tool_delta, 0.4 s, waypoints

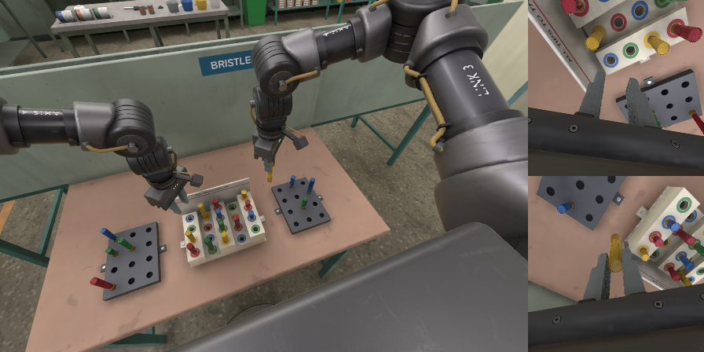R 17 461 405, 0 100 1, -38 1 -93, 16. L -243 530 310, 0 100 0, -34 0 -94, 27. Base. Camera 689, 0 79 62, 100 0 0

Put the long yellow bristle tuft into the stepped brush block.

R434593519500500500484 L410585506500500500500 B500500500
